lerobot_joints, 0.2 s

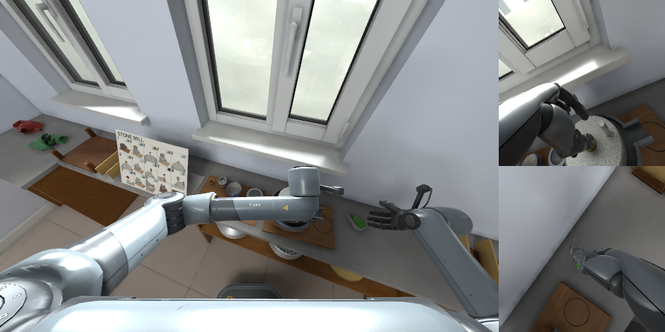R joints -32 46 13 117 54 -64 110, 406 -455 180, 50 64 -58, 1 -68 -73, 9, tips 71 87 86, 30 109 119, 6 116 126, -18 110 120. L joints 49 8 -74 98 15 -82 86, 455 -202 252, -6 -17 -98, -98 18 3, 12, tips 17 -26 123, 25 -66 125, 6 -44 74, -13 -40 67. Torso joints 773. Base. Head 0 50. Camera 127 0 783, 64 0 -77, 0 -100 0
{"right_j1.pos": -31.7, "right_j2.pos": 46.0, "right_j3.pos": 13.3, "right_j4.pos": 117.2, "right_j5.pos": 54.3, "right_j6.pos": -63.5, "right_j7.pos": 110.2, "right_grip.pos": 9, "right_thumb_x.pos": 70.6, "right_thumb_y.pos": 87.2, "right_thumb_z.pos": 85.7, "right_index_x.pos": 29.5, "right_index_y.pos": 109.5, "right_index_z.pos": 119.1, "right_middle_x.pos": 5.6, "right_middle_y.pos": 116.2, "right_middle_z.pos": 126.2, "right_ring_x.pos": -18.3, "right_ring_y.pos": 109.7, "right_ring_z.pos": 120.5, "left_j1.pos": 49.0, "left_j2.pos": 8.5, "left_j3.pos": -73.6, "left_j4.pos": 98.2, "left_j5.pos": 14.8, "left_j6.pos": -82.4, "left_j7.pos": 85.6, "left_grip.pos": 13, "left_thumb_x.pos": 16.9, "left_thumb_y.pos": -26.3, "left_thumb_z.pos": 123.3, "left_index_x.pos": 25.3, "left_index_y.pos": -66.2, "left_index_z.pos": 124.5, "left_middle_x.pos": 5.6, "left_middle_y.pos": -43.8, "left_middle_z.pos": 74.4, "left_ring_x.pos": -13.1, "left_ring_y.pos": -40.1, "left_ring_z.pos": 66.7, "t1.pos": 773.0, "forward.pos": 0.0, "left.pos": 0.0, "turn_left.pos": 0.0, "pan.pos": 0.1, "tilt.pos": 50.0}

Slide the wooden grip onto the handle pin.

{"right_j1.pos": -31.8, "right_j2.pos": 46.0, "right_j3.pos": 13.3, "right_j4.pos": 117.4, "right_j5.pos": 54.2, "right_j6.pos": -63.6, "right_j7.pos": 110.3, "right_grip.pos": 10, "right_thumb_x.pos": 70.8, "right_thumb_y.pos": 87.1, "right_thumb_z.pos": 85.7, "right_index_x.pos": 29.4, "right_index_y.pos": 108.9, "right_index_z.pos": 119.2, "right_middle_x.pos": 5.6, "right_middle_y.pos": 116.4, "right_middle_z.pos": 126.1, "right_ring_x.pos": -18.2, "right_ring_y.pos": 109.7, "right_ring_z.pos": 120.5, "left_j1.pos": 47.1, "left_j2.pos": 10.2, "left_j3.pos": -73.7, "left_j4.pos": 100.0, "left_j5.pos": 12.7, "left_j6.pos": -82.6, "left_j7.pos": 87.6, "left_grip.pos": 20, "left_thumb_x.pos": 16.9, "left_thumb_y.pos": -19.8, "left_thumb_z.pos": 123.3, "left_index_x.pos": 25.8, "left_index_y.pos": -73.2, "left_index_z.pos": 124.5, "left_middle_x.pos": 5.6, "left_middle_y.pos": -43.7, "left_middle_z.pos": 73.7, "left_ring_x.pos": -13.1, "left_ring_y.pos": -40.1, "left_ring_z.pos": 66.8, "t1.pos": 773.0, "forward.pos": 0.0, "left.pos": 0.0, "turn_left.pos": 0.0, "pan.pos": 0.3, "tilt.pos": 50.0}
